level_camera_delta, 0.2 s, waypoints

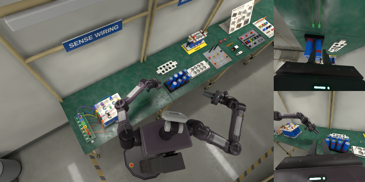R 637 1187 550, -77 34 54, 57 0 82, 18. L 325 1407 737, 57 72 39, -56 0 83, 21. Base. Camera 1560, 6 91 42, 100 -7 0

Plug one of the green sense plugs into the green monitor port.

R501500500500500499500 L496522502498494495500 B500501500
